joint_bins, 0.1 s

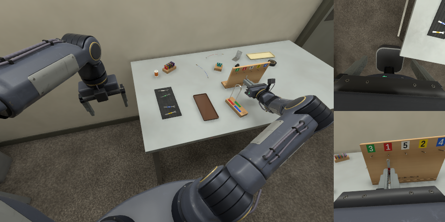R joints 72 52 16 63 90 49 43, 524 -720 96, 98 -12 -15, -12 -99 0, 5. L joints -35 27 -4 82 -15 81 35, 443 45 265, 0 0 -100, 0 -100 0, 110. Torso joints 472. Base. Camera 43 -29 680, 58 -22 -78, -35 -94 0

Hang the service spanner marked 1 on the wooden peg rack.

127 129 128 126 127 127 130 0 128 128 128 128 128 128 128 255 128 128 128 128
